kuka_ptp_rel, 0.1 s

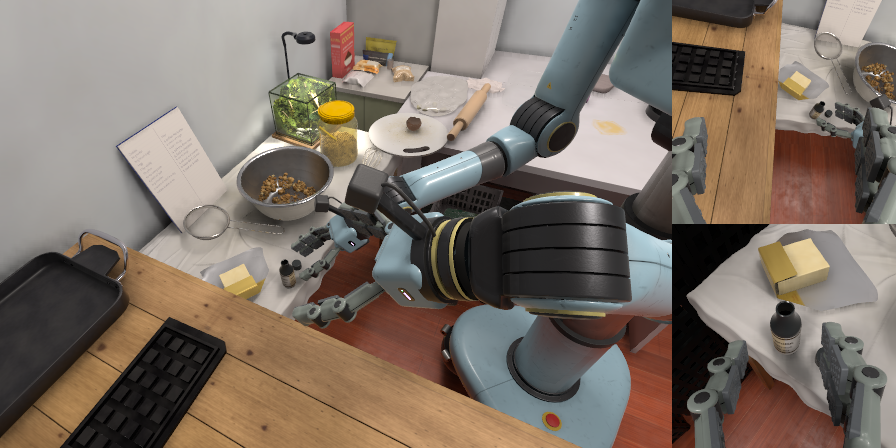R joints 11 -6 72 -21 -30 -161, 610 -220 66, 80 -11 -59, -13 -99 0, 57. L joints 30 -12 96 28 -84 150, 613 21 350, 53 -64 -56, -69 -71 16, 104. Torso joints 499. Camera 667 271 670, -18 -68 -71, -95 31 -5

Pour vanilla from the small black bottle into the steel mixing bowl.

R: PTP_REL {A1 2.09, A2 0.36, A3 -4.09, A4 -1.14, A5 1.91, A6 1.71}
R: GRIP(46.5)
L: PTP_REL {A1 -0.10, A2 0.00, A3 0.25, A4 0.01, A5 -0.10, A6 0.03}
